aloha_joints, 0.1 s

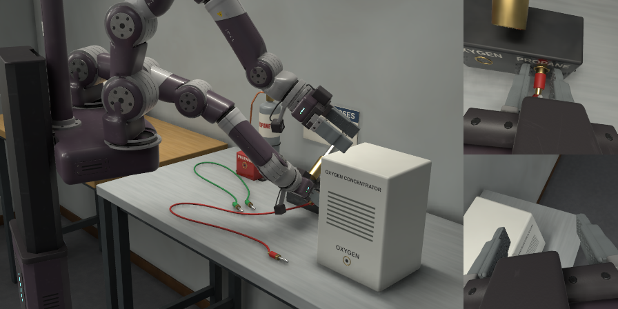R joints 39 4 28 114 13 -22 -8, 424 -513 368, 58 -58 -57, -71 -70 -1, 94. L joints -45 96 -1 39 106 -45 -64, 601 -139 56, 74 22 -63, 26 -96 -3, 30. Torso joints 866. Base. Camera -328 -1491 742, 42 85 -32, 90 -44 0
[-0.788, 1.681, -0.020, 0.687, 1.845, -0.789, -1.122, 0.32, 0.689, 0.064, 0.496, 1.995, 0.220, -0.383, -0.141, 1.00, 0.866, 0.000, 0.000, 0.000]

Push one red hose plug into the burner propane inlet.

[-0.797, 1.592, 0.018, 0.770, 1.819, -0.787, -1.076, 0.32, 0.690, 0.063, 0.496, 1.996, 0.218, -0.382, -0.139, 1.00, 0.866, 0.000, 0.000, 0.000]
